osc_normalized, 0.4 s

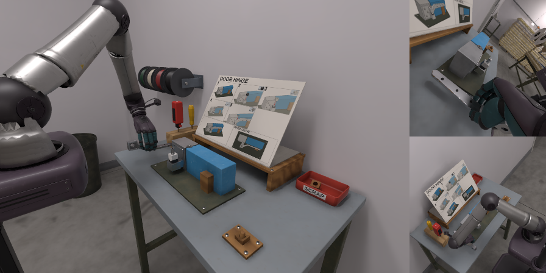R 426 240 67, 0 -1 -100, -3 -100 1, 21, tips 16 28 124, 21 64 126, 4 64 126, -12 64 121, -28 62 109. Base. Camera 117 -547 416, 57 74 -35, 79 -61 -1

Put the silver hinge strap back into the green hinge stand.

[0.028, -0.168, 0.278, 0.221, -0.214, -0.197, 0.86, 0.000, 0.000, 0.000, 0.000, 0.000, 0.000, 0.000, 0.000, 0.000, 0.000, 0.000, 0.000, 0.000, 0.000, 0.000, 0.000, 0.000, 0.000]
